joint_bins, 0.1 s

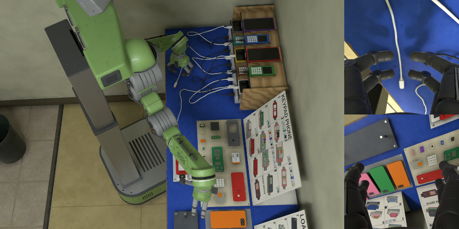R joints 88 -19 80 54 65 -153 -68, 98 -601 1006, 0 0 -100, 70 71 0, 126, tips 18 -74 147, 18 74 147, -18 74 147, -18 -74 147. L joints -25 -22 28 95 136 125 -72, 352 72 823, 1 0 -100, 61 -79 1, 23, tips 18 20 131, 18 -20 130, -18 -20 131, -18 20 131. Torso joints 785. Base. Camera -124 -968 2527, 17 44 -88, 88 -47 -6

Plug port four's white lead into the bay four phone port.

128 128 128 128 128 128 128 255 128 128 128 128 128 128 128 128 128 128 128 128 122 127 126 130 129 126 139 29 128 128 128 128 128 128 128 128 128 128 128 128 128 128 128 128
